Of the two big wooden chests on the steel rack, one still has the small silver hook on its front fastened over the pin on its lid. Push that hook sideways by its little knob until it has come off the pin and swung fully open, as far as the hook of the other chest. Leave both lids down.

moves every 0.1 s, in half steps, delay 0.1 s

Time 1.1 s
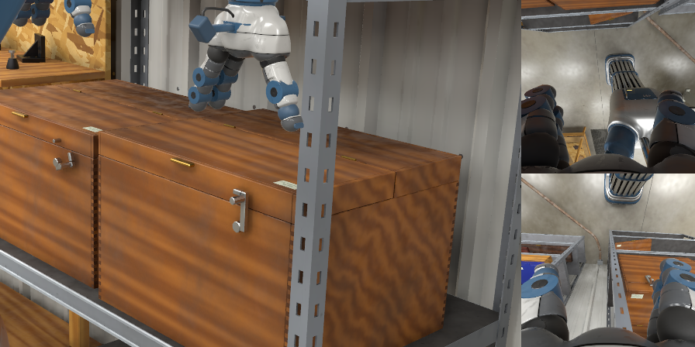C515 R500545501500600500430500571114t500428616i515570617m485570617e464472435 L431528555500600500570500429115t500572616i515429617m485429617e363468519

hold
R490510516506496497500
R477526539513492493500
R462540560518486490500
R452548576521482487500
R448552583525482485500
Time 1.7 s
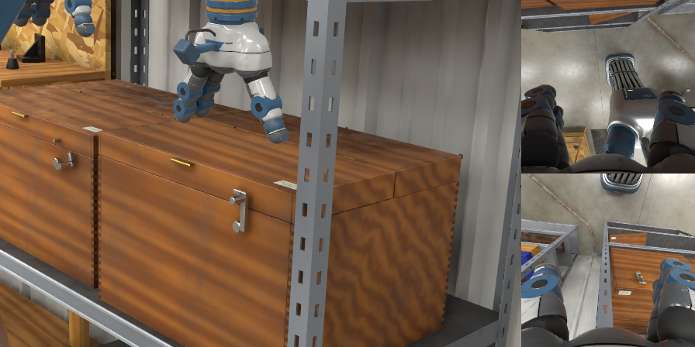C515 R494552511505599510424497565114t500428616i515570617m485570617e463472437 L432528555500600500570500429115t500572616i515429617m485429617e363468519

R449552585525480485500
R451552583525480485500
R451554583527482484500
R448554583528482485500 L499498499
R448554583528480485500
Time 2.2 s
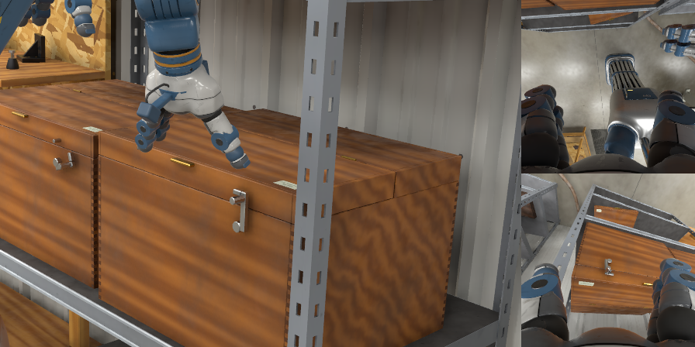C515 R480566534515593534413495550114t500428616i515570617m485570617e462475448 L432528555500600500570500429115t500572616i515429617m485429617e363468519

R449552582525480485500
R451550580524482487500
R455548573524484487500
R459542566521484487500
R469522550515488490500
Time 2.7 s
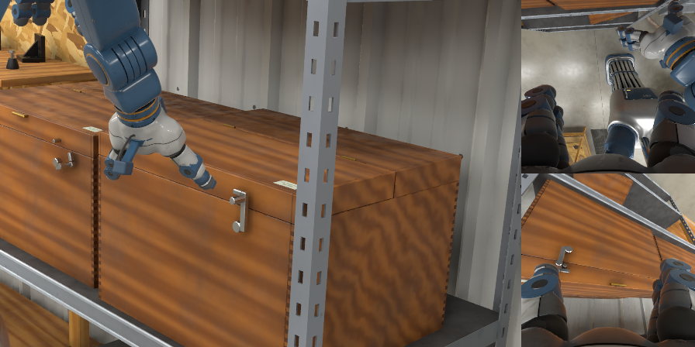C515 R467581554517581556406497533114t500428616i515570617m485570617e445479472 L432528555500600500570500429115t500572616i515429617m485429617e363468519

R486504526510494493500
hold
R506500497
hold
R504506507
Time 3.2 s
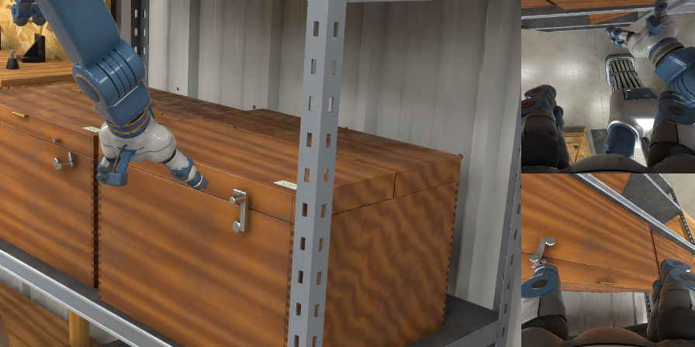C515 R465583559518577562404498529114t500428616i515570617m485570617e428484482 L432528555500600500570500429115t500572616i515429617m485429617e363468519

R515518517
R527528523
R534526525
R530520523
R523510519
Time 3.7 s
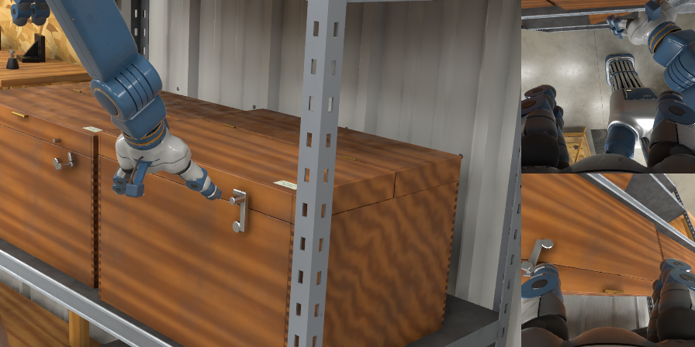C515 R470589565518577561404499529114t500428616i515570617m485570617e432489487 L432528555500600500570500429115t500572616i515429617m485429617e363468519

R516504512
R516502501
R517502491
R519500485
R521502481
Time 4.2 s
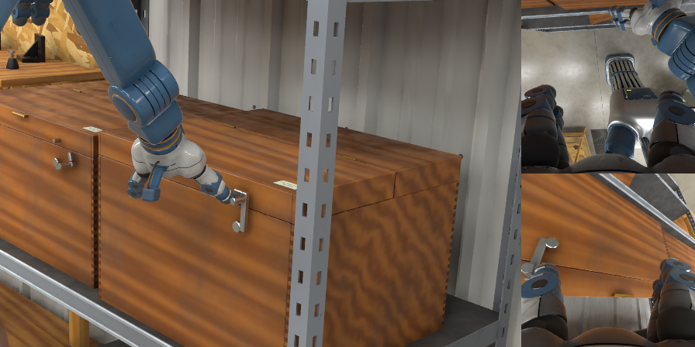C515 R475590566518577562404499529114t500429616i515570617m485570617e438491488 L431528555500600500570500429115t500572616i515429617m485429617e363468519

R521504478
R521508478
R521510478
R519514480
R517518483
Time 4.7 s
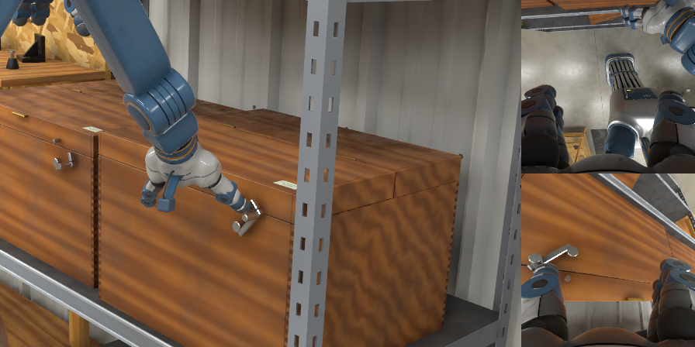C515 R481592560518577562404499529114t500429616i515570617m485570617e440491488 L431528555500600500570500429115t500572616i515429617m485429617e363468519

R512520487
R511518488
R507516490t500499499
R505516491
R504512496
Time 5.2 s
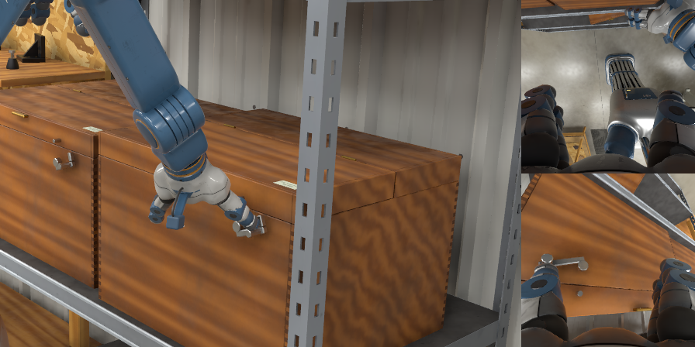C515 R484597557518577562404499529114t500428616i515570617m485570617e441494490 L431528555500600500570500429115t500572616i515429617m485429617e363468519

hold
hold
hold
R496498490
R485488481
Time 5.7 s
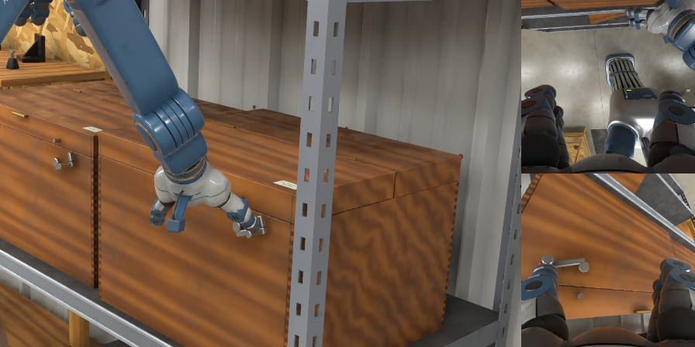C515 R484598557518576562404500529114t500428615i515570617m485570617e440495491 L431528555500600500570500429115t500572616i515429617m485429617e363468519

R471476470
R460464461
R450458454t500500501e455454466
R447456452e452452460
R452462457e462458458
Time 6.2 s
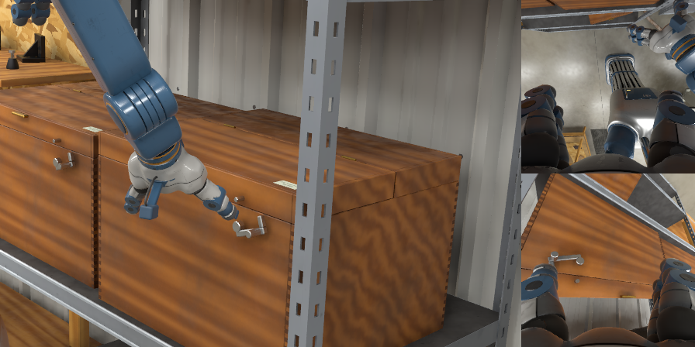C515 R475590547518577562404499529114t500427615i515570617m485570617e432487485 L431528555500600500570500429115t500572616i515429617m485429617e363468519

R465472467e474470464
R483486481e487484479
R494496494e496494493
hold
hold
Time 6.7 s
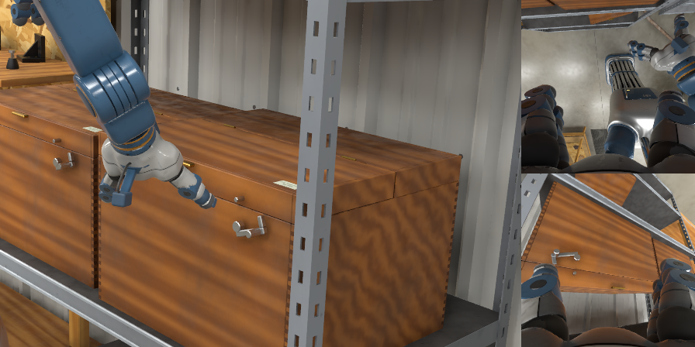C515 R469585541518577562404499529114t500428615i515570617m485570617e426480477 L431528555500600500570500429115t500572616i515429617m485429617e363468519

hold
hold
hold
hold
hold
hold
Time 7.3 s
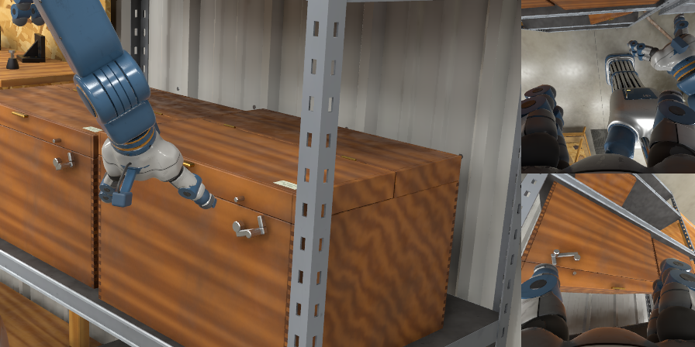C515 R469585541518577562404499529114t500428616i515570617m485570617e426480477 L431528555500600500570500429115t500572616i515429617m485429617e363468519

hold
hold
hold
hold
hold
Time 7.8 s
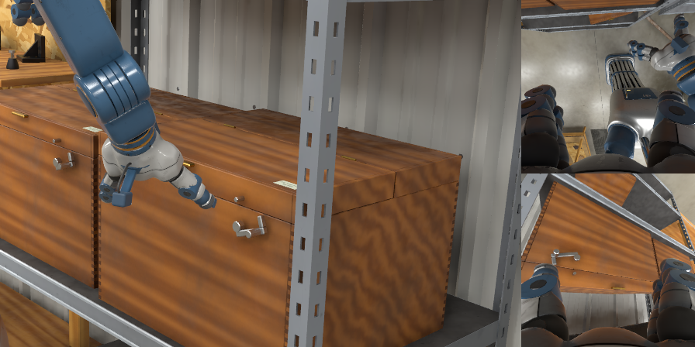C515 R469585541518577562404499529114t500428616i515570617m485570617e426480477 L431528555500600500570500429115t500572616i515429617m485429617e363468519

done
